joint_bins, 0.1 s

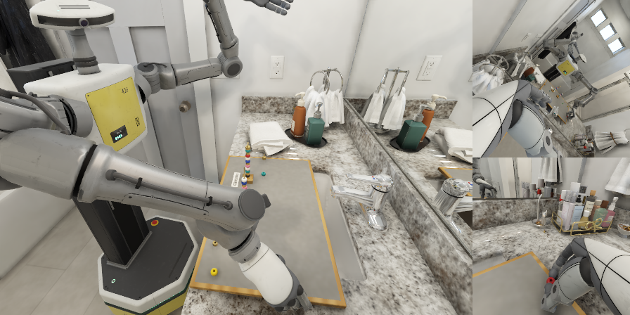R joints 100 63 -121 85 -122 37 -53, 764 -351 19, 36 30 -88, 67 -74 3, 3, tips 17 36 122, 19 64 123, 7 47 73, -10 44 65. L joints 74 57 -2 119 68 -99 136, 609 228 551, 50 -85 -19, -77 -53 35, 104, tips 9 10 133, 25 -112 135, 7 -113 135, -11 -113 131. Torso joints 678. Base. Camera 716 -609 512, -23 80 -55, 97 26 -2

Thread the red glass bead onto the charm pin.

133 130 129 137 127 134 130 0 128 128 128 128 128 128 128 128 128 128 129 128 128 128 128 128 128 128 128 255 128 128 128 128 128 128 128 128 128 128 128 128 128 128 128 128
